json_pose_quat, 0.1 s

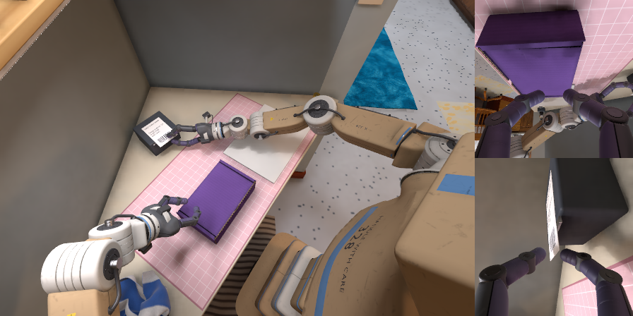R 708 -90 77, 76 63 -16, -12 -10 -99, 16, tips 0 -18 145, 0 15 145. L 478 72 136, 1 -66 -75, 100 1 1, 22, tips 0 20 146, 0 -19 147. Base. Camera 256 164 730, 29 -42 -86, -82 -57 0
{"right": {"position": [0.708, -0.090, 0.077], "rotation": [0.586, -0.689, 0.325, -0.276], "gripper": 0.016, "thumb": [0.000, -0.018, 0.145], "index": [0.000, 0.015, 0.145]}, "left": {"position": [0.478, 0.072, 0.136], "rotation": [0.255, 0.660, 0.663, -0.247], "gripper": 0.022, "thumb": [0.000, 0.020, 0.146], "index": [0.000, -0.019, 0.147]}, "base": [0.000, 0.000, 0.000]}

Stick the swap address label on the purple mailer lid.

{"right": {"position": [0.716, -0.084, 0.076], "rotation": [0.585, -0.688, 0.326, -0.278], "gripper": 0.010, "thumb": [0.000, -0.014, 0.144], "index": [0.000, 0.009, 0.144]}, "left": {"gripper": 0.023, "index": [0.000, -0.019, 0.146]}}
